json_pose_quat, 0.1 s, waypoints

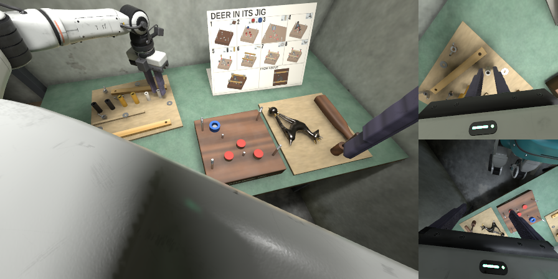R 323 -185 319, 0 0 -100, 0 100 0, 128. L 521 443 47, 0 0 -100, 7 -100 0, 30. Base. Head 25 59. Camera 131 29 535, 46 22 -86, 42 -91 0
{"right": {"position": [0.323, -0.185, 0.319], "rotation": [0.000, 0.000, -1.000, 0.000], "gripper": 0.128}, "left": {"position": [0.521, 0.443, 0.047], "rotation": [0.001, 0.999, 0.037, -0.001], "gripper": 0.030}, "base": [0.000, 0.000, 0.000], "head": [0.436, 1.034]}

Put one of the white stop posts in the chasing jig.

{"right": {"position": [0.324, -0.185, 0.320]}, "left": {"position": [0.521, 0.443, 0.045], "rotation": [-0.001, 0.999, 0.037, -0.001]}}
